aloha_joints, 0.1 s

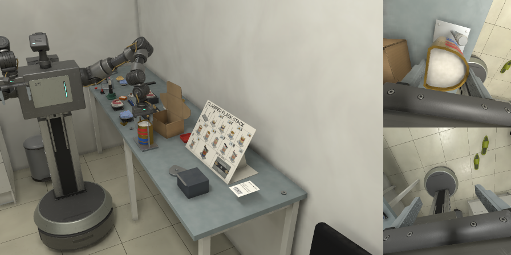R joints 142 30 -89 126 -84 53 -171, 342 -181 350, 0 0 -100, 0 -100 0, 110. L joints -42 134 27 110 -57 22 -37, 474 430 124, 0 0 -100, 1 -100 0, 77. Torso joints 698. Base. Camera 2198 -122 1039, -79 39 -46, 45 89 -1
[-0.728, 2.345, 0.476, 1.920, -0.998, 0.381, -0.642, 0.70, 2.486, 0.532, -1.551, 2.195, -1.463, 0.920, -2.986, 1.00, 0.698, 0.000, 0.000, 0.000]

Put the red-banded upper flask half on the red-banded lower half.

[-0.726, 2.345, 0.476, 1.919, -0.999, 0.382, -0.643, 0.82, 2.487, 0.533, -1.551, 2.196, -1.462, 0.920, -2.985, 1.00, 0.699, 0.000, 0.000, 0.000]
